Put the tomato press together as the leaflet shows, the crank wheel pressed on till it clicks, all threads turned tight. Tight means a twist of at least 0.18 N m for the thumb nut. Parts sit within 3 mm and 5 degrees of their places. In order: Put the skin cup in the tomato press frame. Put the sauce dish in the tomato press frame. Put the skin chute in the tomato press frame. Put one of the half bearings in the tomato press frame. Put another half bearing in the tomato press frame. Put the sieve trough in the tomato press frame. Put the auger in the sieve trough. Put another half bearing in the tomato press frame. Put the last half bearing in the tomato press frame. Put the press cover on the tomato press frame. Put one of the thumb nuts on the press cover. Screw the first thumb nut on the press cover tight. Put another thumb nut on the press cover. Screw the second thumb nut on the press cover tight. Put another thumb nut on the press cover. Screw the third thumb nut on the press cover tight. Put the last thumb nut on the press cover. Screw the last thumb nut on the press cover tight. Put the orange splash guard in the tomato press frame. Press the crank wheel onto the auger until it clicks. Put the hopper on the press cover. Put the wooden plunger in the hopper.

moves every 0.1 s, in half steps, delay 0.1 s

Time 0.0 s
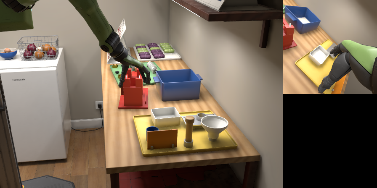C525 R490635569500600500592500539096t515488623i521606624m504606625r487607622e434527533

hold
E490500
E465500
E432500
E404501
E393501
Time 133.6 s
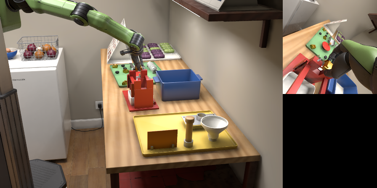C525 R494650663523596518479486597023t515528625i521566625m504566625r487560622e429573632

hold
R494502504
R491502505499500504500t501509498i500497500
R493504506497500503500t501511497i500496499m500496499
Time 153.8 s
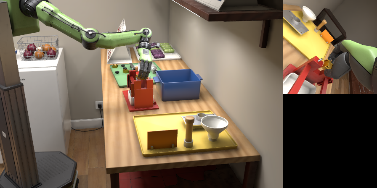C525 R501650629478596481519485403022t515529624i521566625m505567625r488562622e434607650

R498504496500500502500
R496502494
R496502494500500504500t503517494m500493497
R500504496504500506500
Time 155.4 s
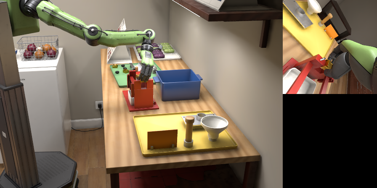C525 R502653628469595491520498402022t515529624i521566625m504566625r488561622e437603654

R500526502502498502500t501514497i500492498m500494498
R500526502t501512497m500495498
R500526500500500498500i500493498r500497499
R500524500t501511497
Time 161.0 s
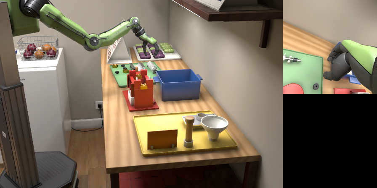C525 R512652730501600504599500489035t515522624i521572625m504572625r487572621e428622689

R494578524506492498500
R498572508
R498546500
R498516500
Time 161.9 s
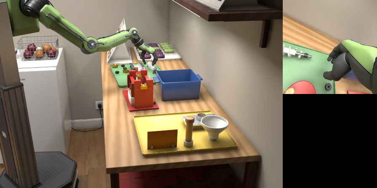C525 R511667733501600507600499493035t515522624i521572625m504572625r487572621e425626689

B500500526
R498498504 B500500545
B500500559
B500500565
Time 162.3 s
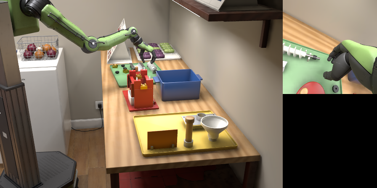C525 R507666750500600508600499502035t515522624i521572625m504572625r487572621e424626702

R500500502 B500500563
B500500554
B500500540
R501500498 B500500522
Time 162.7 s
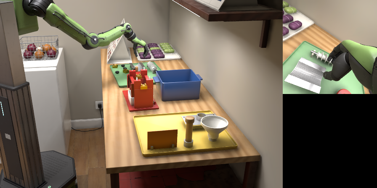C525 R493666784499600507598499520035t515522624i521572625m504572625r487572621e422626718

R501500496
hold
R501500498
hold
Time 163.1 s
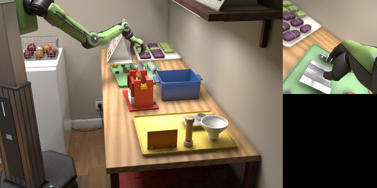C525 R493666785499600507598499521035t515522624i521572625m504572625r487572621e422626719

hold
hold
R500506500
R500520500e500518500
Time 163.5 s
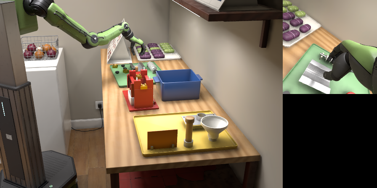C525 R493667785499600507598499521035t515522624i521572625m504572625r487572621e422626719

R500536500e500536500
R498544499e500546500
R500540500e500542500
R500526500e500532500
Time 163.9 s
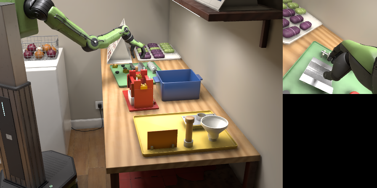C525 R493675785499600507598499521035t515522624i521572625m504572625r487572621e422634719

R500510500
hold
hold
hold
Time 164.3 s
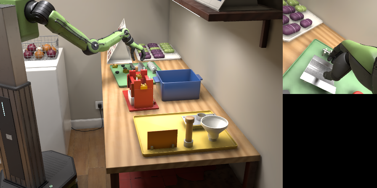C525 R493676785499600507598499521035t515522624i521572625m504572625r487572621e422636719

hold
Ri500501501
Rt500494501i499508502m500493497r500497499
Rt500483502i497519502m500479482r501483490
Rt500472500i495528499m501475465r502469469
Rt500472498i495525497m502480458r503472452
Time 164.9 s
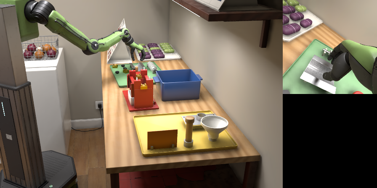C525 R493677785499600507598499521045t515511626i519585628m504557614r488561616e422636719

Rm502492472r502485459
Rm501498484r501497478
Rm500500493r500499493
Rr500501496
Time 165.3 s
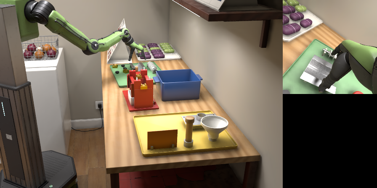C525 R493677785499600507598499521070t515489623i515603625m506544577r490539570e422636719

hold
hold
hold
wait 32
R496514499t501501501i500501500
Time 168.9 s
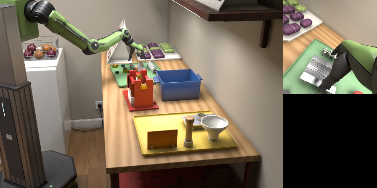C525 R493677785499600507598499521071t515488623i515603625m506544575r490540567e422636719

R492532498500498500500
R492544498
R496544499502498501500t500501500
R498536499
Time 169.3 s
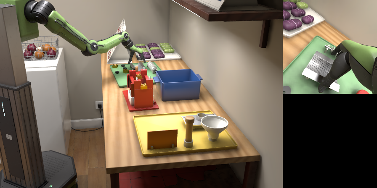C525 R492684785499600508597499523070t515489623i515604624m506544575r490540567e420638719

R498528499
hold
R500504500500500500500
hold
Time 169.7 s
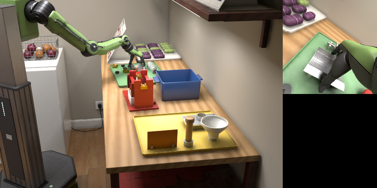C525 R492688785498600508597500523070t515489623i515604624m506544575r490540567e420638719

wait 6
Rt500504501i500495501
Rt500507501i500492501
Ri500492501
Rt500501501i500498501
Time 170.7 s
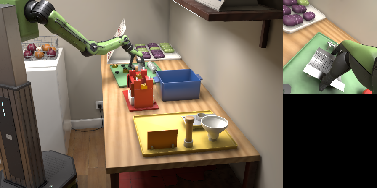C525 R492688785498600508597500523064t515492623i515599625m506544575r490540567e420638719

Rt500506503i500494502m500500498r500500498
Rt500508503i500492502m500500497r500500497
Rt500507502m500500497r500500497
R500490500m500500497r500500497
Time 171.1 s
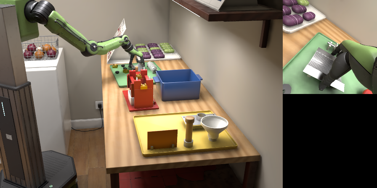C525 R492688785498600508597500523063t515493625i515598626m506544572r490540564e420638719

R500478500m500500497r500500497
R501464502498502499500m500500497r500500497
R499456502
R488444507501500498500m500500497r500500497
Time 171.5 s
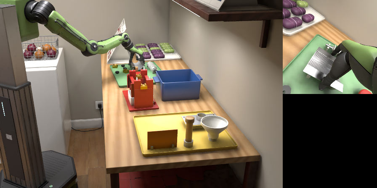C525 R492682785499600507598500522063t515493625i515598626m506544568r490540561e421638719

R474436511
R454428513502498499500
R437424514504496499500m500501498r500501499
R424424510504496499500
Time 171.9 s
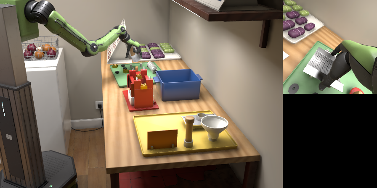C525 R483667787500600509597498524063t515493625i515598626m506544566r490541558e419640717

R420424503506496502500
R416428495506496502500r500501499
R414432488506496502500
R412436479504496501500
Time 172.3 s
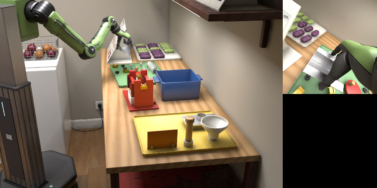C525 R464650786500599514596497526063t515493625i515598626m506545565r490542557e415643715

R412440473504496501500
R419448471504496501500
R430458470504498501500
R454474480
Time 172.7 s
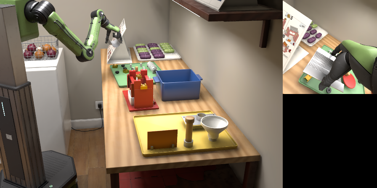C525 R450641780499598517596496528063t515493625i515598626m506545565r490542557e412646714

R479492494499500502500
R495500503499500502500
hold
hold
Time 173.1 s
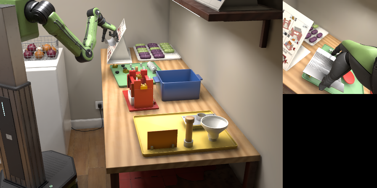C525 R447640779498598518596497528063t515493625i515598626m506545565r490542557e412647714

hold
R500496500
R500484500e500484500
R500468500e501468498
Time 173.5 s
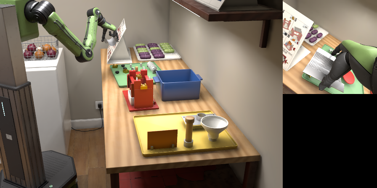C525 R447638780498598518596497528063t515493625i515598626m506545565r490542557e412645715

R498454499e500456500
R499452498e500456500
R500460500e499458498
R500474500e499470498
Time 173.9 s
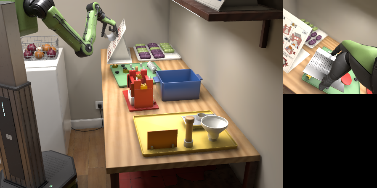C525 R447629779498598518596497528063t515493625i515598626m506545565r490542557e412636715

hold
hold
hold
hold
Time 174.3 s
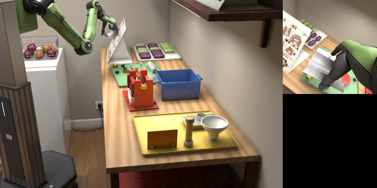C525 R447628779498598518596497528063t515493625i515598626m506545565r490542557e412635714

hold
B500500498
B500500489
B500500475
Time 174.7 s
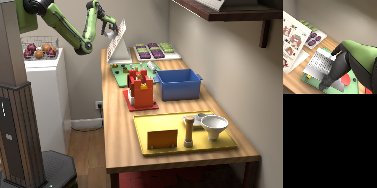C525 R448628778498598518596497528063t515493625i515598626m506545565r490542557e412635713

B500500459
R501498496 B500500447
B500500437
R500500498 B500500430
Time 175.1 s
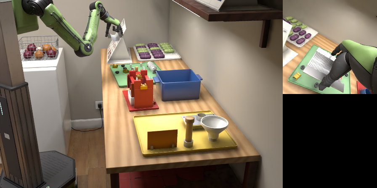C525 R459628759501598518599497513063t515493625i515598626m506545565r490542557e414635700

B500500425
B500500423
R498498498 B500500424
B500500427
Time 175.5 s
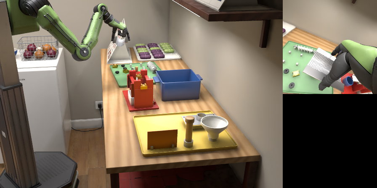C525 R469628726505598517600497491063t515493625i515598626m506545565r490542557e412635679

B500500434
B500500442
R500498502 B500500453
B500500466
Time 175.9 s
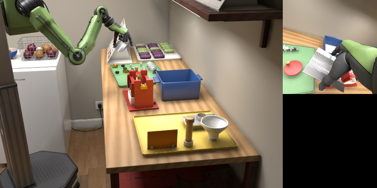C525 R473628700508598516596497474063t515493625i515598626m506545565r490542557e408635663

B500500480
R501500502
R499500504
hold
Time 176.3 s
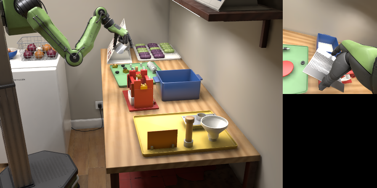C525 R473628694508598516596497471063t515493625i515598626m506545565r490542557e407635660

R500498500
hold
hold
hold
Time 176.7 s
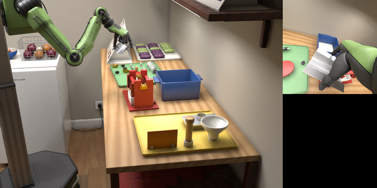C525 R473628695508598516596497471063t515493625i515598626m506545565r490542557e407635660

R505476496501500489500
R513460488503500480500
R525482459498508480500
R535524429495516485500
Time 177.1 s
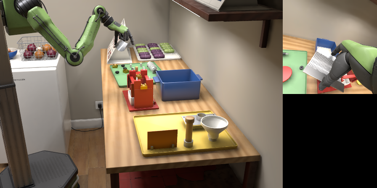C525 R476623691519597516594487469063t515493625i515598626m506545565r490542557e408634655

R541544413492520488500
R541544406492518486500
R539538405489516484500
R534534404489512484500
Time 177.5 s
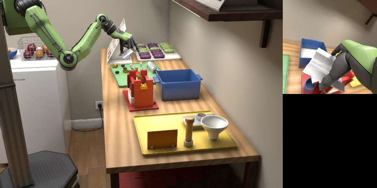C525 R485633672529595506588476458063t515493625i515598626m506545565r490542557e403631635

R532528403489510484500
R530526399490508482500
R529520395490504482500
R529512395489498483500
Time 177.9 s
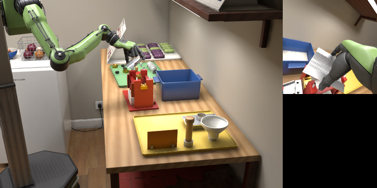C525 R492638650541591497581462456064t515493625i515598626m506545565r490542557e397621615

R530504397487490483500
R530496399487484485500
R531490416490474488500
R532484438493466498500
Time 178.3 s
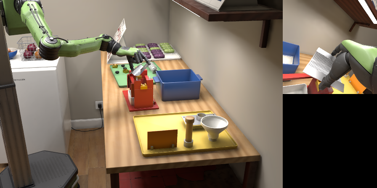C525 R499638629551586495581450469064t515493625i515598626m506545565r490542557e395596596

R526486469496464507500
R520494498500466515500
R514502519502468520500
R509506529501470523500
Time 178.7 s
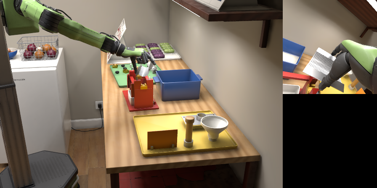C525 R504637627544590507590457491064t515493625i515598626m506545565r490542557e404567596

R503512537500474527500
R498518542500476529500
R491524548501478531500
R488528552501482533500
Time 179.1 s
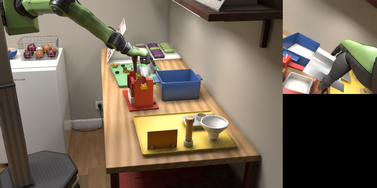C525 R502642637519597514597479510064t515493625i515598626m506545565r490542557e416554607

R482532553500484534500
R480532552499486532500
R487520533498492521500
R495506512
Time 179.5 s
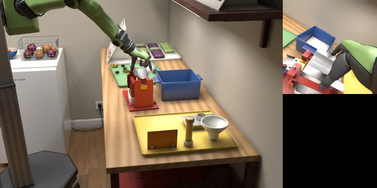C525 R498648646500599514598498518063t515493625i515598626m506545565r490542557e425549620

hold
R498496499500500500500t499506501i500493501
hold
hold
